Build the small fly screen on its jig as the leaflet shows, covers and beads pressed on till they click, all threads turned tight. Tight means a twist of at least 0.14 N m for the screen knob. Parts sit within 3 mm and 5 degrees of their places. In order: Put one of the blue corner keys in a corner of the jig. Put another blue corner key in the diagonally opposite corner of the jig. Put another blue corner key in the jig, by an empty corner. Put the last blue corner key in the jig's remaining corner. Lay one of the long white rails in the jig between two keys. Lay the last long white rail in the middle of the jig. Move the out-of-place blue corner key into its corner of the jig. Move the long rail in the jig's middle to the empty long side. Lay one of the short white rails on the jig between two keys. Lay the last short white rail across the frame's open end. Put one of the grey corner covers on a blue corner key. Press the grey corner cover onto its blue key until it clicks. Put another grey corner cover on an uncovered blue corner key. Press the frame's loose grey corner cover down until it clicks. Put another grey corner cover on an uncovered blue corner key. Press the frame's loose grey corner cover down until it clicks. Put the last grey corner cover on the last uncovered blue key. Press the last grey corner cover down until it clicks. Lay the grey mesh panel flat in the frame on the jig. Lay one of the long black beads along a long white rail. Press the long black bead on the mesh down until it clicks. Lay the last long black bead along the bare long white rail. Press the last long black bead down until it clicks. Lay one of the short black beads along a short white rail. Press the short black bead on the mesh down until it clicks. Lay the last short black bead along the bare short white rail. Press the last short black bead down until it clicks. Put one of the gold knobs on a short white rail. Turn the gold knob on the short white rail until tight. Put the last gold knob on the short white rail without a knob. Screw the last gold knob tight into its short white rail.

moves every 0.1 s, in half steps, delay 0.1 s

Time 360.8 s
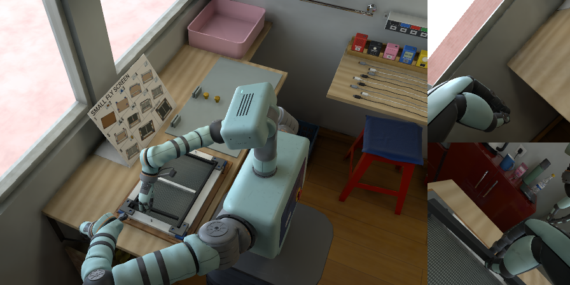C548 R441824460502600497459498409005t513529605i518546606m504547605e507786523 L398812423492600504590509458000t512465604i518458605m504459605e437734347

R500516502
R502508502498502500500
R502500500
hold
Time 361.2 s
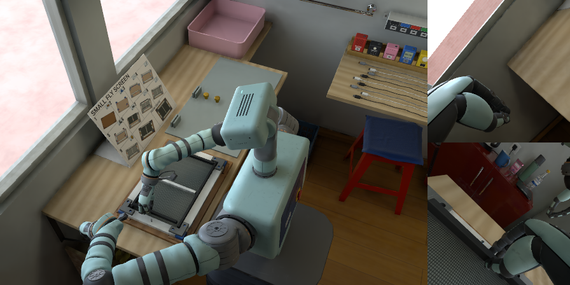C548 R440827461501600495455496411005t513529605i518546606m504547605e510789522 L398812423492600504590509458000t512465604i518458605m504459605e437734347

hold
hold
hold
hold
R504496502
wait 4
R504498500500500498500
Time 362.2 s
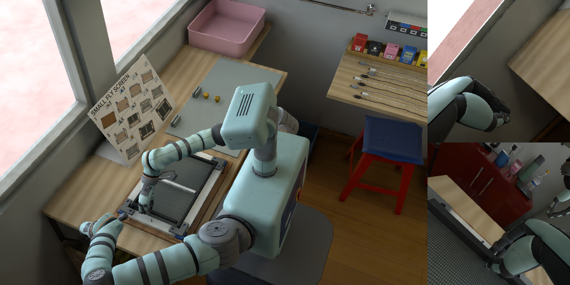C548 R440827461501600495455496411005t513529605i518546606m504547605e510789522 L398812423492600504590509458000t512465604i518458605m504459605e437734347

R504498500498500496500
R502498500498498494500
R502500502
R502504502
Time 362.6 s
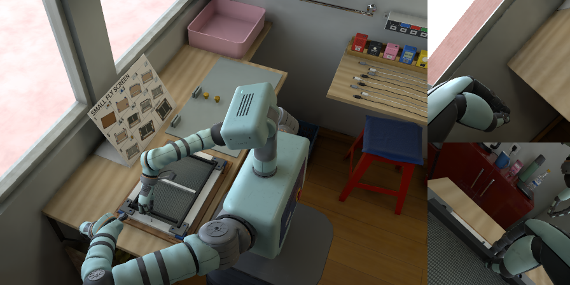C548 R440827460505600494456497410005t513529605i518546606m504547605e509789522 L398812423492600504590509458000t512465604i518458605m504459605e437734347

R502506500
R504504500
R502502502
R498500504t505517494
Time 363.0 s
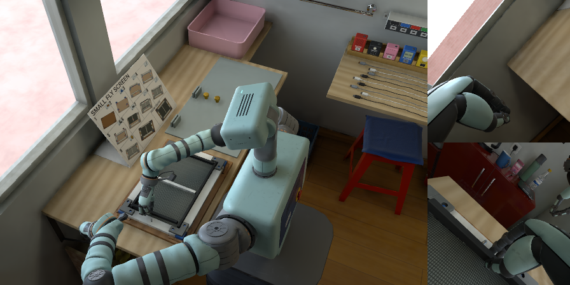C548 R440829460505600494456497410005t513529605i518546606m504547605e509789522 L398812423492600504590509458000t512465604i518458605m504459605e437734347

R496498502
R498498500500500502500
R502500500502500504500
R504500500502500504500
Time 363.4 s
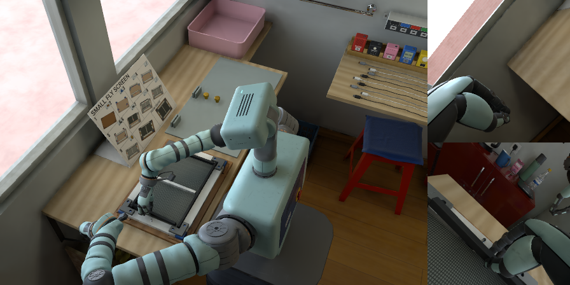C548 R439830461504600494456497410005t514529605i518546606m504546605e509789521 L398812423492600504590509458000t512465604i518458605m504459605e437734347

R504500500500500504500
R504500500502500504500
R504502500
R502504500500500502500
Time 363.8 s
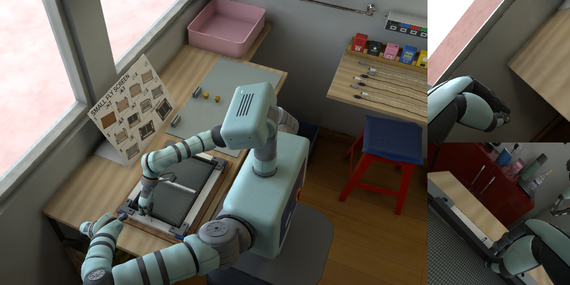C548 R440830461501600496456497410005t514529605i518546606m504546605e510790521 L398812423492600504590509458000t512465604i518458605m504459605e437734347

R502504498
R504504498
R504504498
hold
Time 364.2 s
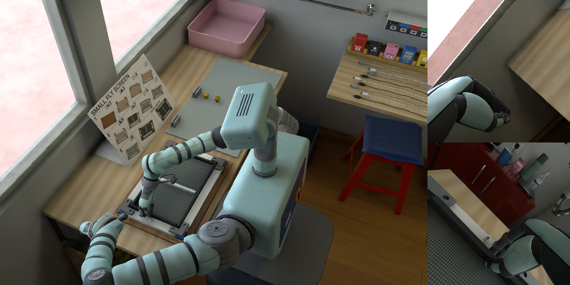C548 R440832460501600496456496410005t514529605i518546606m504547605e510791521 L398812423492600504590509458000t512465604i518458605m504459605e437734347

R502500500
Rt503517494m500496498
R502500500
R502500500500500498500
hold
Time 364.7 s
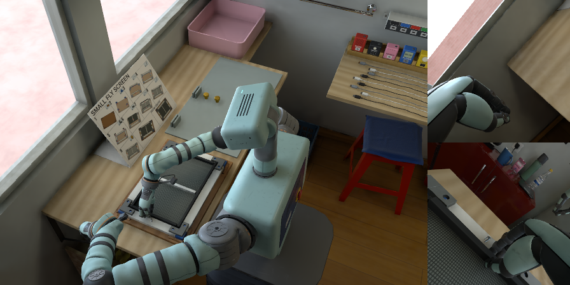C548 R440832460501600496456496410005t514529605i518546606m504547605e510791520 L398812423492600504590509458000t512465604i518458605m504459605e437734347

hold
R502498500
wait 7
Rt503516494
Rt501508498i499494498m500498499
R502500500t500499500i500501500m500501500
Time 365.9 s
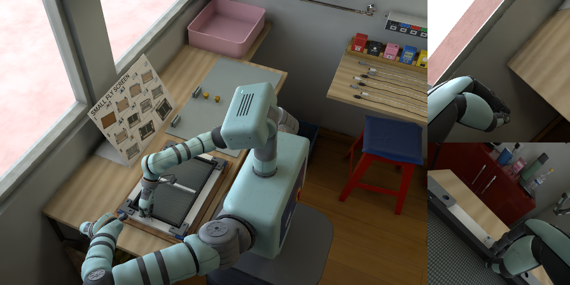C548 R440832460502600496456497410005t513529605i518546606m504547605e510791520 L398812423492600504590509458000t512465604i518458605m504459605e437734347

hold
Rt500499500i500502500m500502500
Rt501499500i500503500m500503500
Rt501497500i500505500m500504500
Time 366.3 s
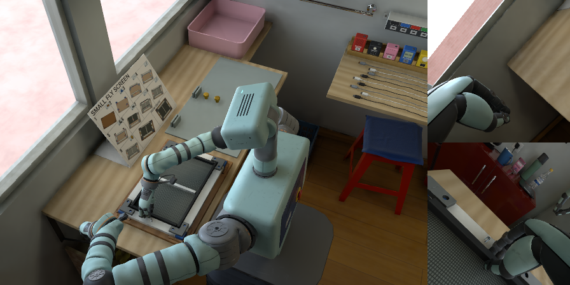C548 R440832460502600496456497410008t513526605i518546606m504548605e510791520 L398811423492600504590509458000t512465604i518458605m504459605e437734347

Rt500494499i500513499m500507500
Rt500495499i500513499 Lt501496499
Rt499499500i499512499m500505501
Ri499503500m500504501
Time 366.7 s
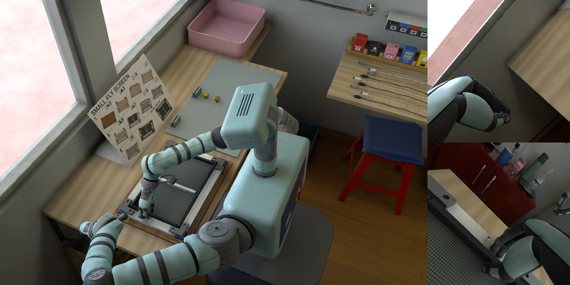C548 R440832460502600496456497410020t513522605i518556605m504553605e510791520 L398812423492600504590509458000t512465604i518458605m504459605e437734347

Ri500498501 Lt501497499
Ri500496501m499504501
hold
Ri500497500
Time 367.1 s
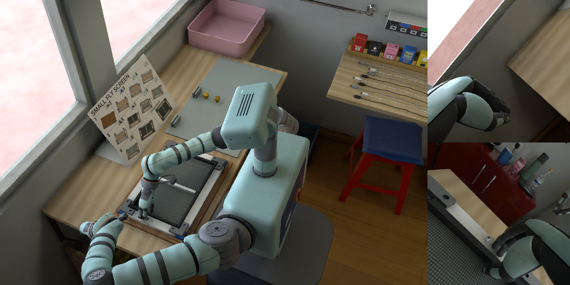C548 R440832460502600496456497410022t513522605i518559605m504555605e510791520 L398812423492600504590509458000t512465604i518458605m504459605e437734347

hold
hold
R502494502i500498500
R502488502m501501501
R502480500i500500499m501499500
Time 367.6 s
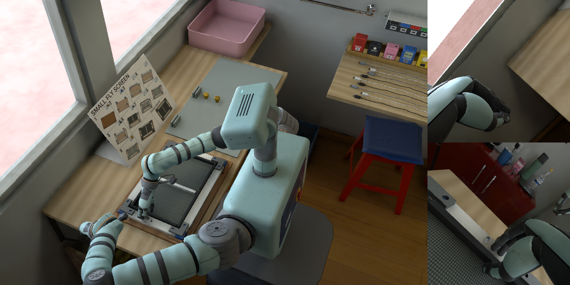C548 R440832460502600496456497410021t513522605i518555606m503558606e510791520 L398812423492600504590509458000t512465604i518458605m504459605e437734347

R504476500t500502500i500499500
R510482498502500502500t500507500i500495500m500494500
R520492494504500502500i500496500
R526498494504500502500t500507500i500494500m500494500
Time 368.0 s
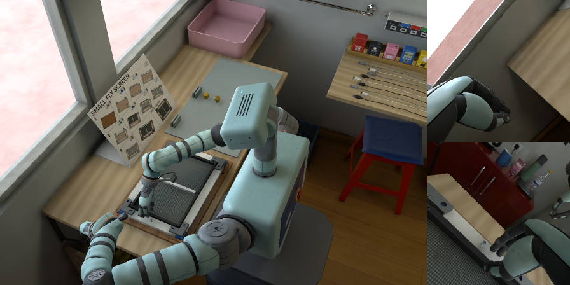C548 R441828459501600497456497410015t513526605i518552606m504554606e510789522 L398812423492600504590509458000t512465604i518458605m504459605e437734347

R526498492504500502500t500506500i500494500m500494500
R520498494504500500500t500506499m500494499
Rt500507499i500494499m500494499
R504498500i500495500m500494500
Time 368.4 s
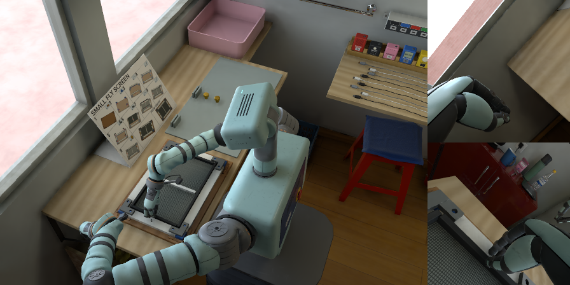C548 R445829458500600500456500410001t513533605i518546606m504547605e512790523 L398812423492600504590509458000t512465604i518458605m504459605e437734347

Rt500501500i500498500m500499500
Rt501506498i500495498m500499499
R502500500t501513495i499491496m500497498
R502506500t501511496i499492497
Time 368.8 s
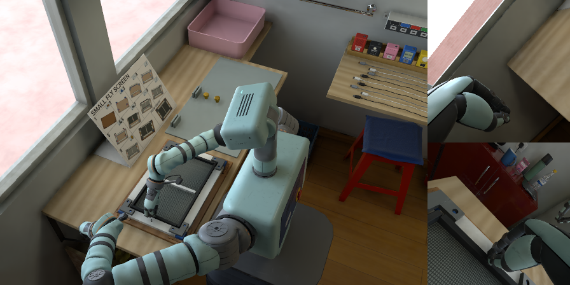C548 R445829458500600500456500410000t513536604i518543605m504544605e512790523 L398812423492600504590509458000t512465604i518458605m504459605e437734347

R502510502t501504499i499497499m500499500
R502510502
R502514502t501505498i500495498m500499499 Lt500497499
R502516502t502512495i499490496m500497498
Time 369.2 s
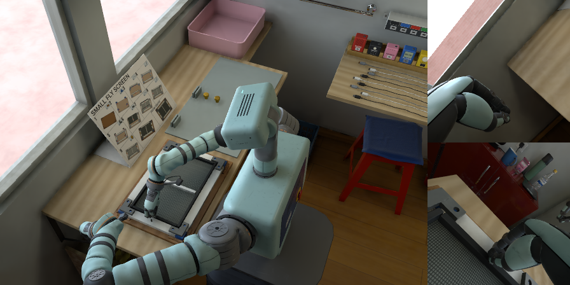C548 R445830458500600500456500410000t512537604i517544606m504543605e512791522 L398811423492600504590509458000t512465604i518458605m504459605e437734347

R502518502t503515494i499488495m500495498
hold
Rt503514494i499488495
Rm501497498
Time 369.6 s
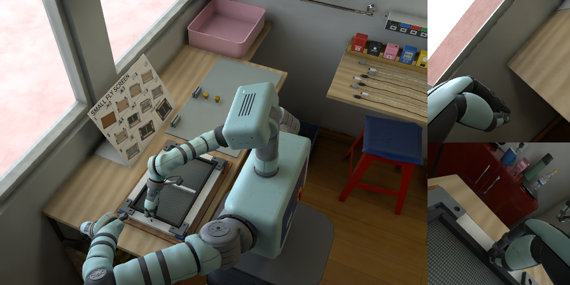C548 R445830458500600500456500410000t512539604i518544606m503542604e512791522 L398811423492600504590509458000t512465604i518458605m504459605e436734348

R500498500
R504484506
R510464516500502502500
R522456542500508502500t502509496i498493497m500500499
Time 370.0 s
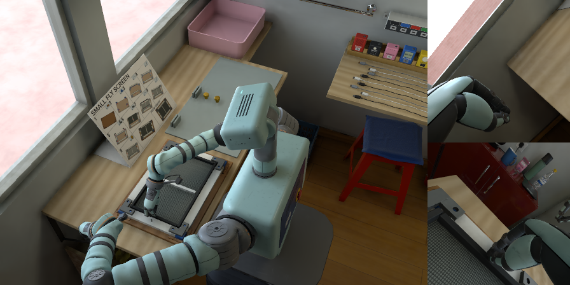C548 R445828459500600500456500410000t512539603i519543605m504542604e512790523 L397812423492600504590509458000t512465604i518458605m504459605e437734348

R532466574500518500500t501494500i499505500m499510501
R536478594500524500500t501478501i501519500m500516501
R538490600500526500500t501474501i501522500m500518501
R538496600500528498500i500518500m500516501e576494550
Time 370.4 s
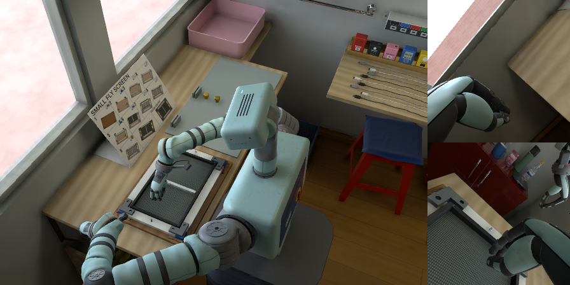C548 R451822473499600500445500416004t512533604i518548606m503551605e521787535 L398811423492600504590509458000t512465604i518458605m504459605e437734347

R536496598500528498500
R536496600500526500500t500496500m500505500
R538498600502526500500
R538498598502528500500
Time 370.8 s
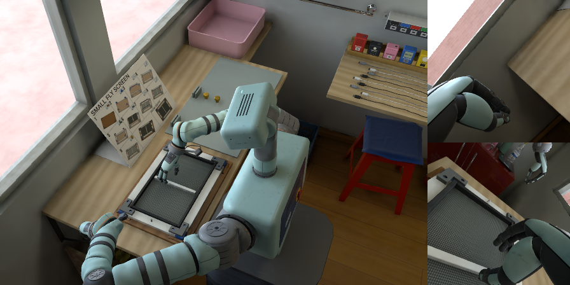C548 R458822495500600500429500429040t513513604i518566606m504566606e538784546 L398812423492600504590509458000t512465604i518458605m504459605e437734347

R538496598500528500500
R538496600500526500500e568474520
R536498600500526500500e564476514
R536498598500528500500e560472512
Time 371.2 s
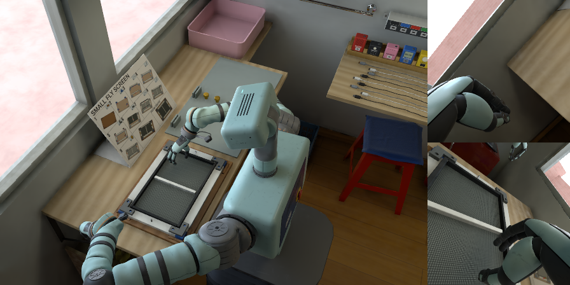C548 R468821520499600500415500448041t513512604i518566606m504566605e555778552 L398811423492600504590509458000t512465604i518458605m504459605e437734347

R536496598502528498500e554468512
R536496598502526498500e548466510
R538496598500526500500e546470506
R538496600502528500500e542474502
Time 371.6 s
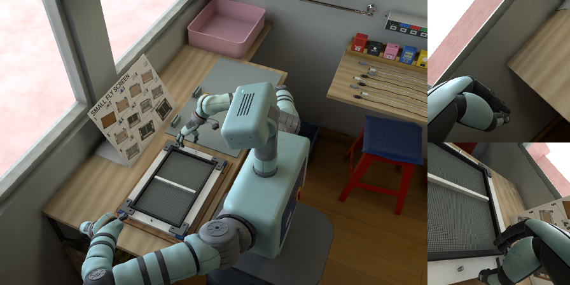C548 R476821542500600500406500466041t513512604i518566606m504566605e568771555 L398811423492600504590509458000t512465604i518458605m504459605e437734347

R536496598502528500500
R536496598502526500500
R538498598502526500500
R536496596502528500500
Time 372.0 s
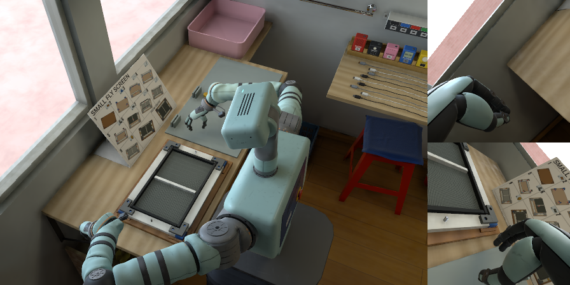C548 R484821564500600500401500486041t513512604i518566606m504566605e576765555 L398811423492600504590509458000t512465604i518458605m504459605e437734348

R536496596500528500500
R538496598500526500500
R536494598502526500500
R536494598502528500500
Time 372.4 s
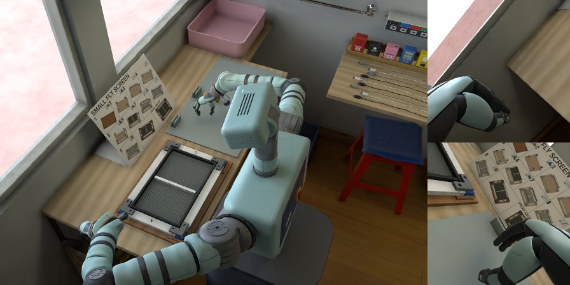C548 R492820586500600500400500507041t513512604i518566606m504566605e579762555 L398811423492600504590509458000t512465604i518458605m504459605e437734348

R536496598502528500500
R536496596502528498500
R536498594502526498500
R530500586502524500500
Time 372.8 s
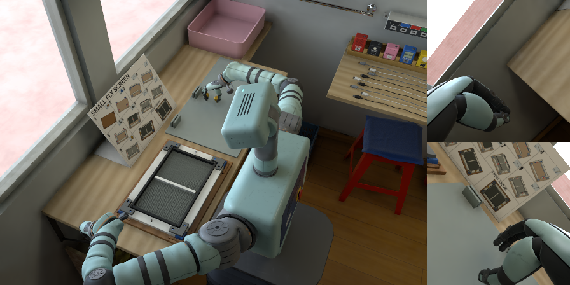C548 R499820606500600500403500525041t513512604i518566606m504566605e577763556 L398811423492600504590509458000t512465604i518458605m504459605e437734348

R526506574502522500500
R520512554502516498500
R510522530502508498500
R504518512
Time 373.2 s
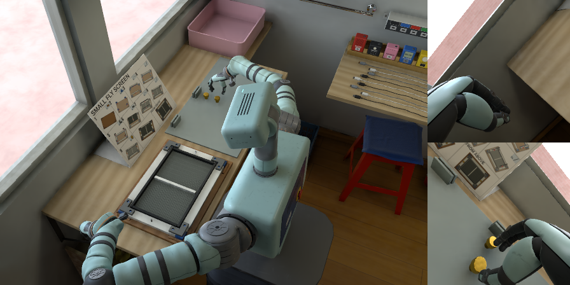C548 R505823623500600500409500541041t513512604i518566606m504566605e569765557 L398811424492600504590509458000t512465604i518458605m504459605e437734348

hold
hold
hold
hold
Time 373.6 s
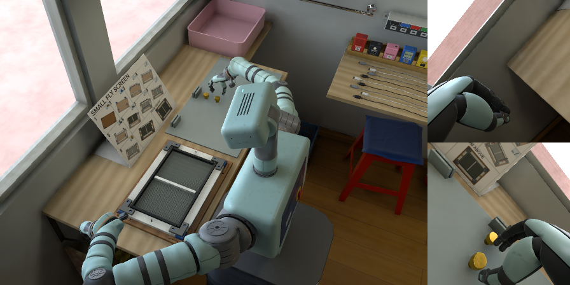C548 R505825624500600500409500541041t513512604i518566606m504566605e566767556 L398811423492600504590509458000t512465604i518458605m504459605e437734348

hold
R500496496
hold
R500496496
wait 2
R500510496
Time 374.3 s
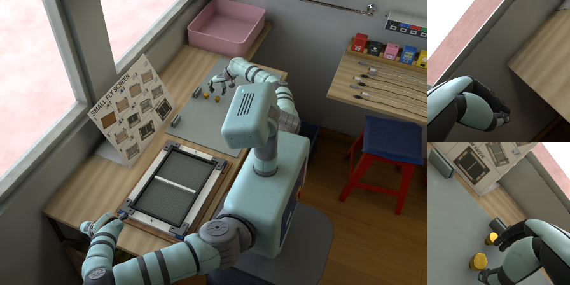C548 R505825624500600501409500541041t513512604i518566606m504566605e566767556 L398811423492600504590509458000t512465604i518458605m504459605e437734348

R498524496500502502500
R498530498
R500530498500500500500
R500524498
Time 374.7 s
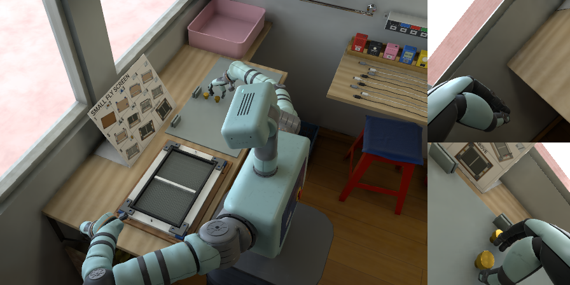C548 R505830624500600500409499542041t513512604i518566606m504566605e564770556 L398811423492600504590509458000t512465604i518458605m504459605e437734348

R502516498
R502506496
hold
hold
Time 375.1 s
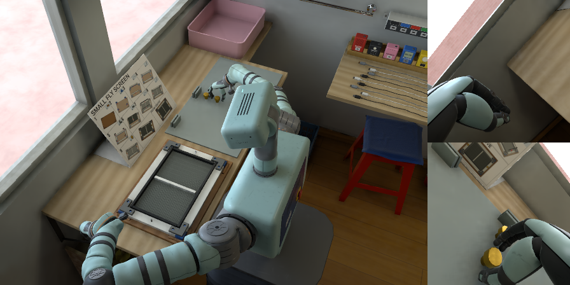C548 R505835624500600500409500542041t513512604i518566606m504566605e562772555 L398811423492600504590509458000t512465604i518458605m504459605e437734348

hold
Rt500506500i500495500m500495500
hold
Rt500506500i500494500m500495500
Rt500505500i500494500m500495500
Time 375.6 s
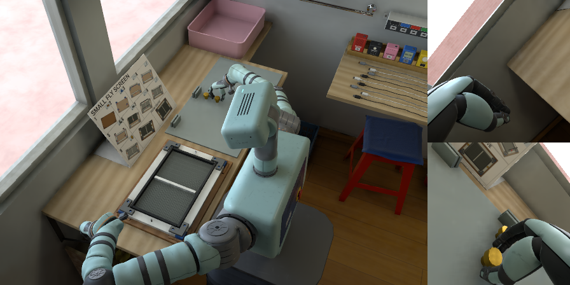C548 R505835624500600500409500542034t513516605i518563606m504563605e562772555 L398811423492600504590509458000t512465604i518458605m504459605e437734348

Rt500504500i500494500m500495500
Rt500504500i500494500m500495500
Rt500504500m500495500
Rt500499500i500499500m500495500
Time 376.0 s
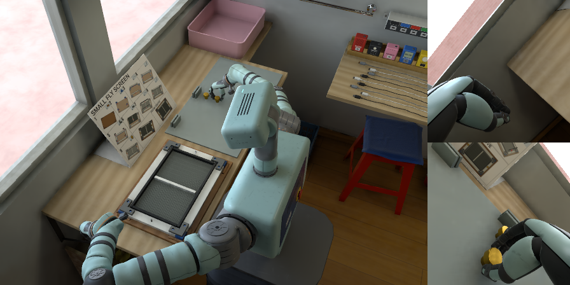C548 R505835624500600500409500542024t513520605i518557606m504557605e562772555 L398811423492600504590509458000t512465604i518458605m504459605e437734348

Rt500502499i500497499m500499499
Rt501510498i500492498m500498499
Rt501519495i499488496m500497498
Rt502520494i499487496m500495498
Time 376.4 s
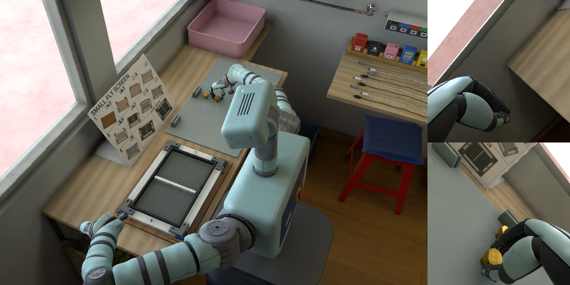C548 R505835624500600500409500542022t513520605i518555606m504555605e562772555 L398811423492600504590509458000t512465604i518458605m504459605e437734348

R500482496m500494498
R500456496500498500500t502519495i499487496
R496438478500490500500i499486496
R488432446500476500500t502520494i499485495m500493498
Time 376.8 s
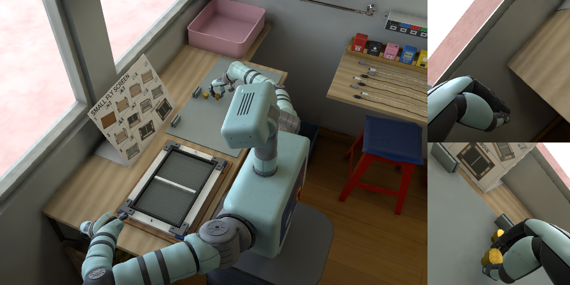C548 R504829623500600500408500540020t512522604i518555606m503555605e564770556 L398811424492600504590509458000t512465604i518458605m504459605e437734348

R482446416500468500500t502521493
R476466400498466500500
R474480394498464502500
R474488392498464502500
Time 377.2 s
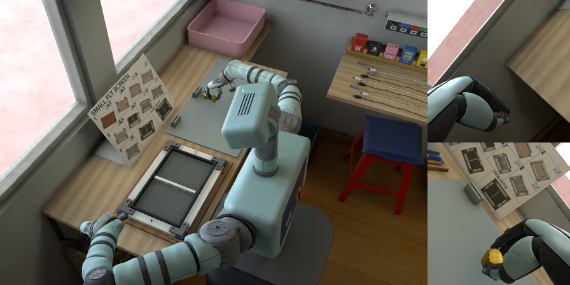C548 R500820605500600501402500518020t512522604i518555606m503555605e576764556 L398811423492600504590509458000t512465604i518458605m504459605e437734348

R472490392498464500500
R472492390498464500500
R474492390498464500500
R474490392498464500500
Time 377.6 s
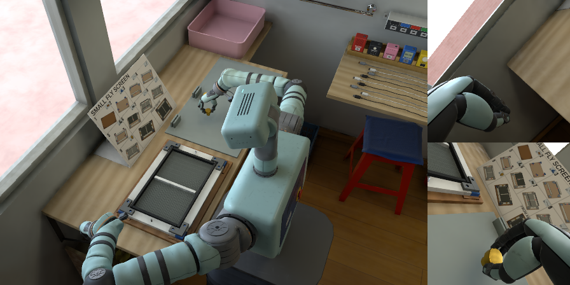C548 R493819582500600501400500491020t512522604i518555606m503555605e581763554 L398811423492600504590509458000t512465604i518458605m504459605e437734348

R472490392498464502500
R472492390498462502500
R474492392498464500500
R474492394498464500500
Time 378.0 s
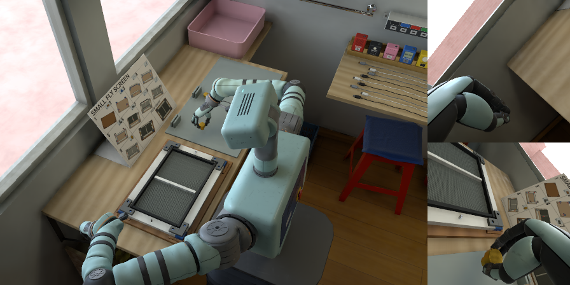C548 R487817559500600501406500465020t512522604i518555606m503555605e580764554 L398811423492600504590509458000t512465604i518458605m504459605e437734348

R474500402498466500500
R478510414498472502500
R484518438498480502500
R492526466500490500500
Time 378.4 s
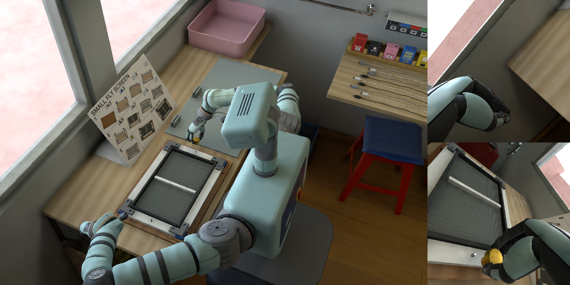C548 R482819539500600500417500445020t512522604i518555606m503555605e573768555 L398812423492600504590509458000t512465604i518458605m504459605e437734348

R498526486
hold
hold
hold
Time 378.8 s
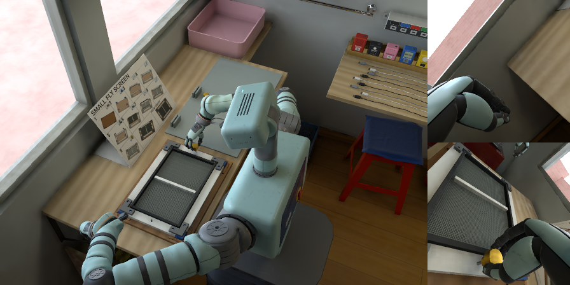C548 R481824537500600500418500442020t512522604i518555606m503555605e571773553 L398811423492600504590509458000t512465604i518458605m504459605e437734348

R504498498500500502500
R506500496500500504500
R506504496500498504500
R504506496
